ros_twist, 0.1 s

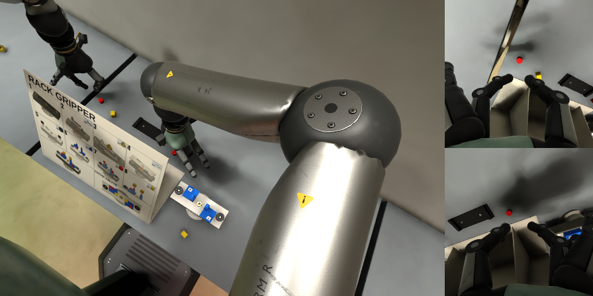R 451 56 955, -2 -1 -100, -30 -95 1, 29, tips 0 -24 144, 23 102 129, 0 23 147, -23 98 133. L 471 425 945, -7 -3 -100, 38 -93 0, 19, tips 0 19 145, 23 -102 129, 0 -18 146, -23 -102 129. Base. Camera 274 -121 1582, 37 10 -93, 51 -85 11

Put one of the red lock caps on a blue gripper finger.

right_twist: {linear: {x: 0.003, y: 0.078, z: -0.136}, angular: {x: 0.05, y: -0.02, z: 0.47}}
right_gripper: {position: 0.029}
right_thumb: {thumb_x: 0.000, thumb_y: 0.000, thumb_z: 0.000}
right_index: {index_x: 0.000, index_y: 0.000, index_z: 0.000}
right_middle: {middle_x: 0.000, middle_y: 0.000, middle_z: 0.000}
right_ring: {ring_x: 0.000, ring_y: 0.000, ring_z: 0.000}
left_twist: {linear: {x: 0.000, y: 0.000, z: 0.000}, angular: {x: 0.00, y: 0.00, z: 0.00}}
left_gripper: {position: 0.020}
left_thumb: {thumb_x: 0.000, thumb_y: 0.000, thumb_z: 0.000}
left_index: {index_x: 0.000, index_y: 0.000, index_z: 0.000}
left_middle: {middle_x: 0.000, middle_y: 0.000, middle_z: 0.000}
left_ring: {ring_x: 0.000, ring_y: 0.000, ring_z: 0.000}
cmd_vel: {linear: {x: 0.000, y: 0.000}, angular: {z: 0.00}}
